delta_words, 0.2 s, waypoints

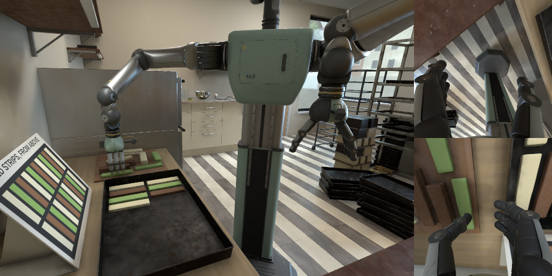R -400 400 913, -1 100 6, 42 6 -91, 42, tips 0 -30 145, 23 29 147, 0 29 147, -23 29 147. L 329 196 588, 0 100 0, -96 0 27, 126, tips 0 76 145, 23 -74 147, 0 -74 147, -23 -74 147. Base. Camera 472, 0 27 96, 100 -2 0

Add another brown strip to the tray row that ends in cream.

R left 26 down 2 away 44 tipnear 2 tipright 1 open 1t500499500i500500500m500500500r500501500 L right 0 B500500500
